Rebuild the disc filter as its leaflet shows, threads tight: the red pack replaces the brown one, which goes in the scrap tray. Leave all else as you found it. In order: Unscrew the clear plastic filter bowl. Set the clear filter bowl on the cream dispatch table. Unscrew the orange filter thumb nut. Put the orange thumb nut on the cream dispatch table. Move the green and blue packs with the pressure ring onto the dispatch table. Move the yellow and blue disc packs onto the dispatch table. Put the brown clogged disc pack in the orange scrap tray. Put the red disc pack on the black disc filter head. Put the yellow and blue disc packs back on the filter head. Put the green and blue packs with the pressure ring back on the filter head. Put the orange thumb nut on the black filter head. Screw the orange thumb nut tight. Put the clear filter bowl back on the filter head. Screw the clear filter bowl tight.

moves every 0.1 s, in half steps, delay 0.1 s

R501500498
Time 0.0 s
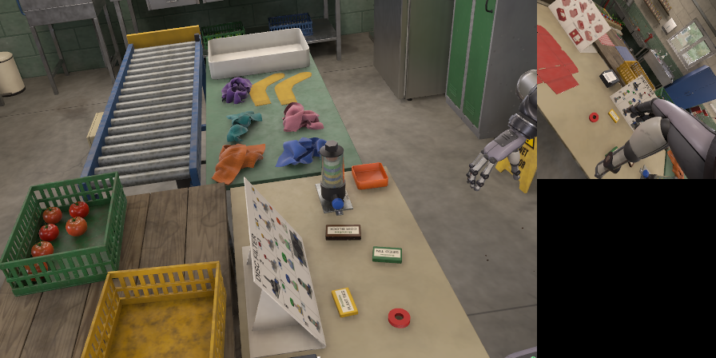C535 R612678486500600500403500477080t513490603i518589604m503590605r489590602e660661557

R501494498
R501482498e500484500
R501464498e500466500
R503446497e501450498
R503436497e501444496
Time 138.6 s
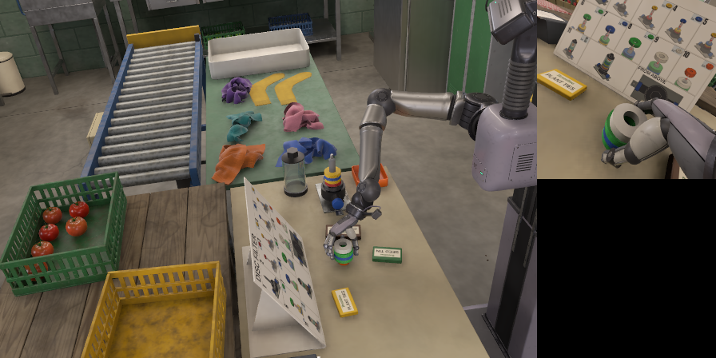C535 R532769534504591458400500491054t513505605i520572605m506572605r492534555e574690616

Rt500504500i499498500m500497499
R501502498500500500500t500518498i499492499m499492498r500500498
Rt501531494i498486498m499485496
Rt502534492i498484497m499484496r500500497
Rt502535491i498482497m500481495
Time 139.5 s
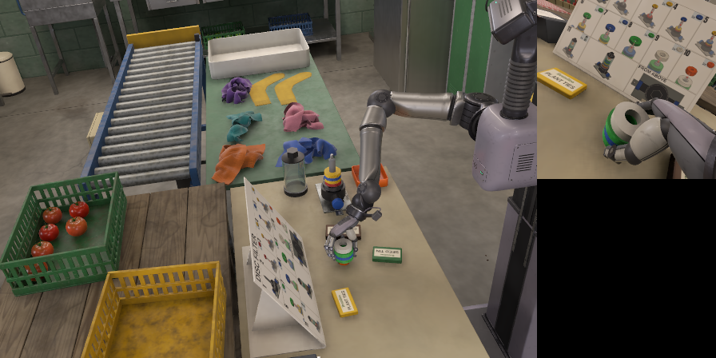C535 R532769534504591458400500491047t513509605i520568605m505569605r492534551e574691616

R501494498t500521497i499489499m500488498r500500498
R501482498t500519497i499490499m500489498r500501498
R502464501t500517498i499491499
R502446504e509466515
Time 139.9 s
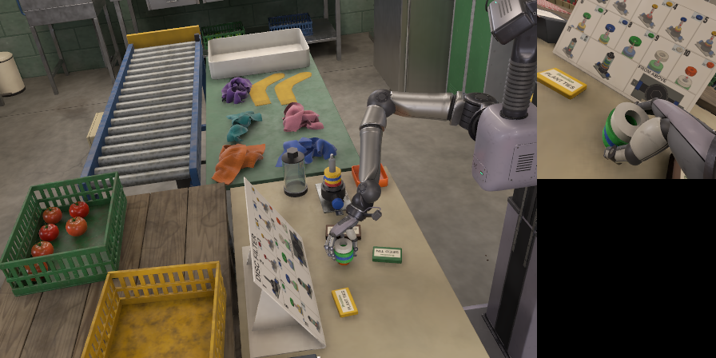C535 R532769534504591458400500491048t512508605i521568606m506569605r492534548e574690616

R503440518t501520498i499490499r500501499
R504440537t502524496i498489498m499487497
R504440562t502527495i498487498m499486497r500501499
R503438582t502529495m500485497
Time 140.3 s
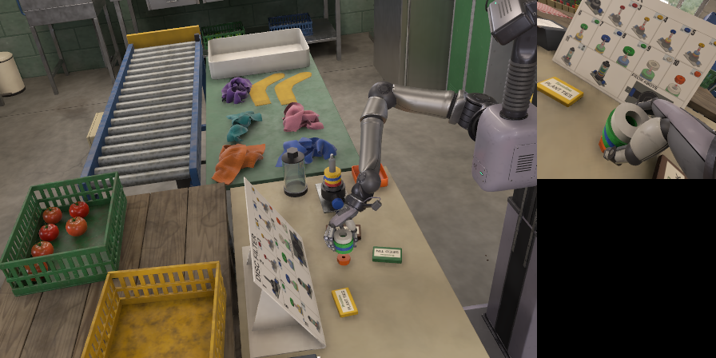C535 R532760537504591458400500491048t512508605i520567605m505569605r492535547e575684620

R505432599t502529494i499487498
R506426610t502527495m500486497
R507424616e581446588
R507422616t502525496i498489498m499487497e587452583
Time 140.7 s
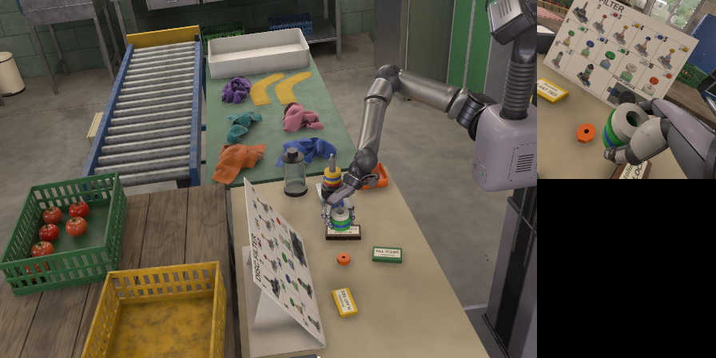C535 R532750552504591458400500491047t512508605i520567605m506569605r492536547e584675632

R507422616t502523496
R505422617m500488497
R505424617t502522497i499490499
R504428619
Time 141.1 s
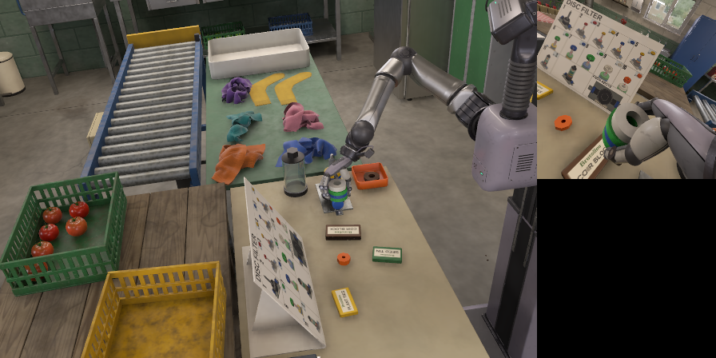C535 R532738571504591458400500491048t512508605i520567605m505569605r492536547e598668645

R506438623
R506448626
R508462624
R507474622
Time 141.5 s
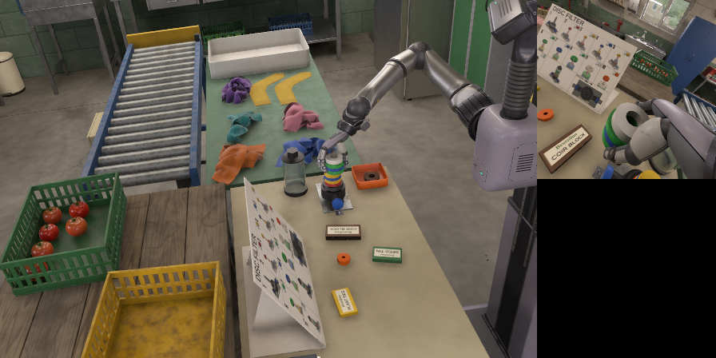C535 R532727592503591458400500492048t513507605i520567605m505569605r492536547e613672657

R507486606500498500500t501524497i499489499e551586536
R505496589e541572525
R504500565e524554514
R502500542t501527495i499488498m500487497
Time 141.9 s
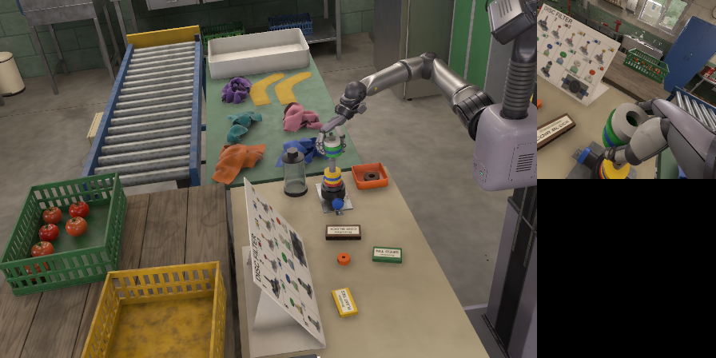C535 R533724610504591458400500491048t512507605i520567605m505569605r492536547e622685664

R501500524t502529494i499487497m500486496
Rt502530494i499486498
Rt502529494
Rt502527495i498487498m500486497
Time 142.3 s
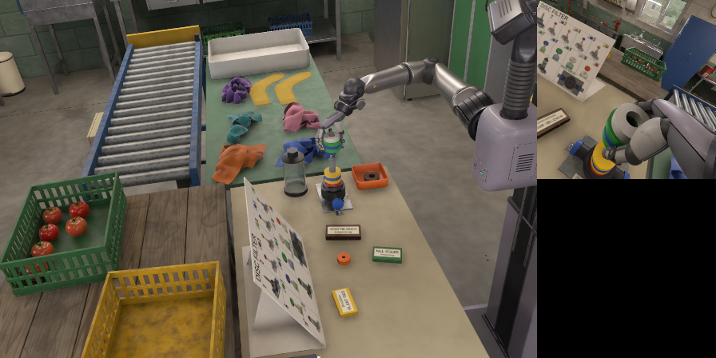C535 R533725616504591458400500491047t512508605i520567605m505569605r492536547e624689665

Rt502525495i498488498m500487497
Rt502524496i499489498
Rt502523496m500488497
Rt502522497i499490499m500488498
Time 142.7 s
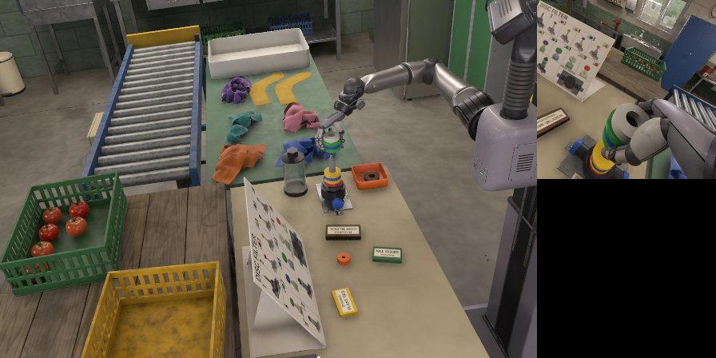C535 R533725616504591458400500491047t512508604i520567605m505569605r492536547e624689665

Rt502521497m500489498
hold
hold
hold
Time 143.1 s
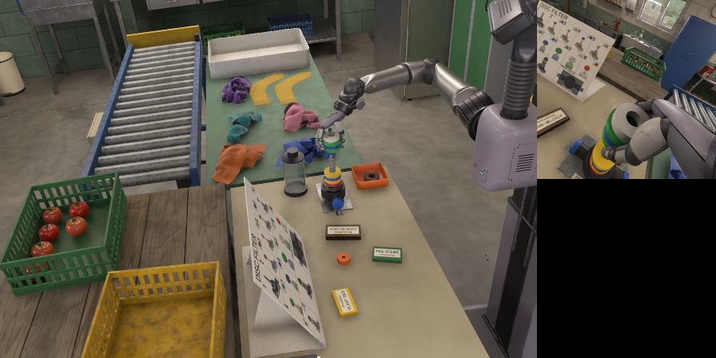C535 R533725616504591458400500491048t513508604i520568605m505569605r492536547e624689665

hold
R500506497
R498516496
R498530496
R498538496
R500542497
